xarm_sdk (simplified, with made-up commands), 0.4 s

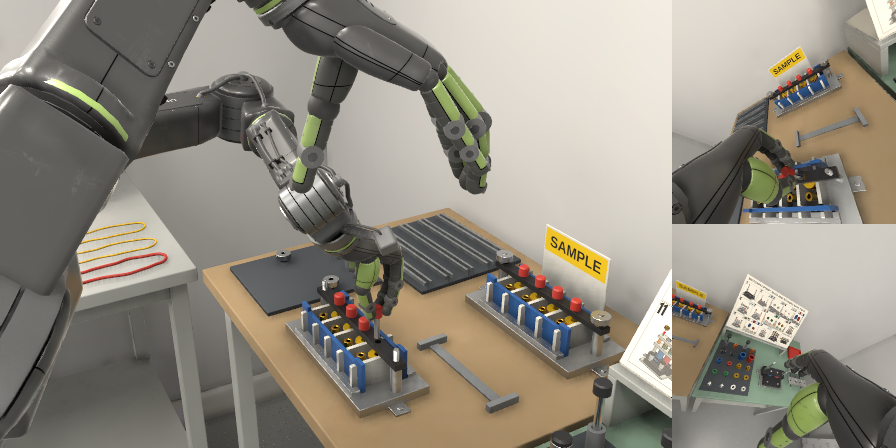R 424 -221 1334, 0 0 -100, 100 0 0, 96, tips 15 -12 123, 21 106 124, 4 106 125, -13 107 122, -28 104 102. L 475 182 972, -1 2 -100, -75 -66 -1, 8, tips 15 -34 124, 24 -56 126, 6 -58 126, -10 -41 58, -22 -41 52. Base. Camera 345 -737 1542, 7 90 -43, 99 -10 -3
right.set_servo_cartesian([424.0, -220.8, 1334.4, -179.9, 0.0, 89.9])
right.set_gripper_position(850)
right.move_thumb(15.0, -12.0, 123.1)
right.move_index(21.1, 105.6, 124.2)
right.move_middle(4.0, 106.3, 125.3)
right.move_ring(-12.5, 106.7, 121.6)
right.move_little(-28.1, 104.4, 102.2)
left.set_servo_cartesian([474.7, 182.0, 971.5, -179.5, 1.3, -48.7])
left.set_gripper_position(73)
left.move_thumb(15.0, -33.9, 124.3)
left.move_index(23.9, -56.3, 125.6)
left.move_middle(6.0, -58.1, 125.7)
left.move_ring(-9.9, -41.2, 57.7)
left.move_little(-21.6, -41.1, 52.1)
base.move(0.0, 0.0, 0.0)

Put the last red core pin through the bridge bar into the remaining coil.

right.set_servo_cartesian([424.0, -220.9, 1334.4, -179.9, 0.0, 89.9])
right.move_thumb(14.9, -12.0, 123.1)
left.set_servo_cartesian([476.2, 180.8, 965.5, -178.4, 1.5, -48.7])
left.set_gripper_position(0)
left.move_thumb(15.9, -40.7, 122.4)
left.move_index(23.2, -52.9, 124.1)
left.move_middle(5.9, -54.2, 124.3)
left.move_ring(-10.4, -40.8, 58.4)
left.move_little(-21.3, -41.1, 51.9)
base.move(0.1, 0.2, 0.0)
